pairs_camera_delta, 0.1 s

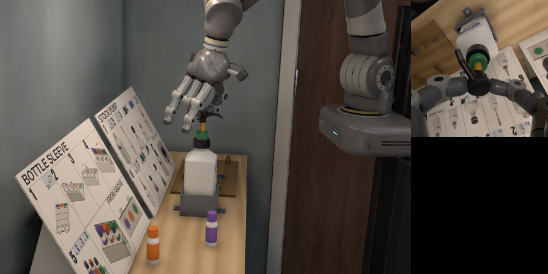R -11 -52 1383, -19 92 34, -60 16 -78, 24, tips 0 -26 157, 30 96 176, 0 21 160, -30 95 176. Camera 575, 3 -96 -27

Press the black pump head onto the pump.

position x=+0 y=+0 z=+0 rotation rx=+0.0 ry=-0.1 rz=+0.0 grip=-14 thumb thumb_x=+0 thumb_y=+5 thumb_z=-2 index index_x=+0 index_y=+0 index_z=+0 middle middle_x=+0 middle_y=-8 middle_z=-3 ring ring_x=+0 ring_y=+1 ring_z=+0
